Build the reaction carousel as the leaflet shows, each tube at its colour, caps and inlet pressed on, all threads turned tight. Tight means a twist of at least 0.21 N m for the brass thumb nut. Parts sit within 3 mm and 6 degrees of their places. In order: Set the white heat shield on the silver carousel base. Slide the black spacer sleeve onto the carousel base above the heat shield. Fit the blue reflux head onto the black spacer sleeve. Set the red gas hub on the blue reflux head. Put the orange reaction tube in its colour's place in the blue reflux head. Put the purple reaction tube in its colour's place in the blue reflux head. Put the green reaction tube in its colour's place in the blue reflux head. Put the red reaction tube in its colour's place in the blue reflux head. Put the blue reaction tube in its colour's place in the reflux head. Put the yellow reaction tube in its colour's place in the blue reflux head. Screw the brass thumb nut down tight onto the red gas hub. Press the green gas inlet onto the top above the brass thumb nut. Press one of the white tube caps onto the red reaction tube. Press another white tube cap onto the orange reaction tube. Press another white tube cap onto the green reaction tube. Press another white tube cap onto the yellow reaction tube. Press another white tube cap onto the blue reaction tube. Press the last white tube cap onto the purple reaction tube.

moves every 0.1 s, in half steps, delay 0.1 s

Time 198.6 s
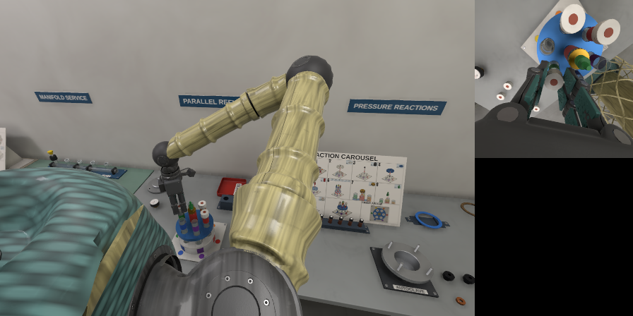C534 R437653401500600500531500405027e542538391

R498528499
R500528500
R503528500
hold
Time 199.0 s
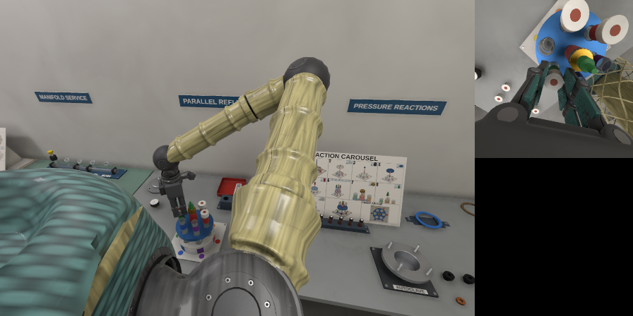C534 R436654400500600501531501405027e541538392

R502516501e503516502
R500502500
R500490500
R500480500
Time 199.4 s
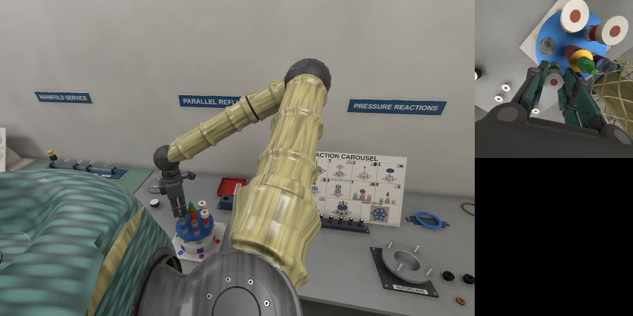C534 R436654401500600500531500405027e542538391

hold
R501492498
R500498500
hold
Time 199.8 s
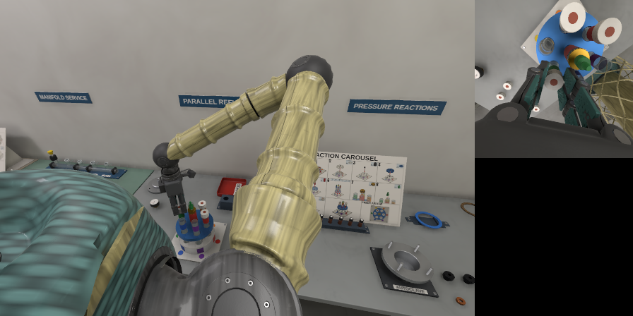C534 R437651400500600500531501405027e542537391

R500500500
R500504500
R500510500
R500512500
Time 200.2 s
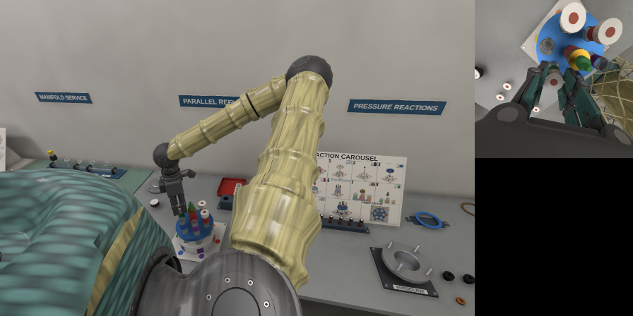C534 R436652400500600500531500405027e542537391

R500512500498500499510
R500506500500500500509
hold
R500500497
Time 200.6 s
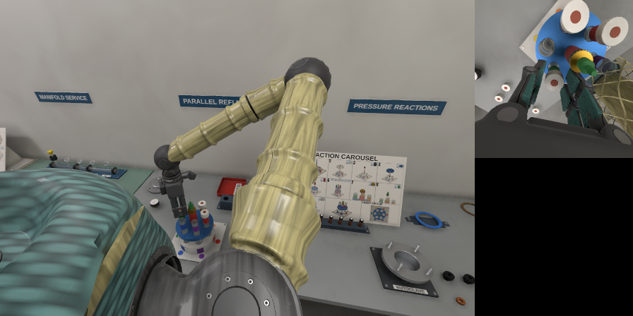C534 R437654401500600500531500405037e541538391

R498496499e502504501
R497478500e505494496
R495456504e502480491
R470448513e484476498
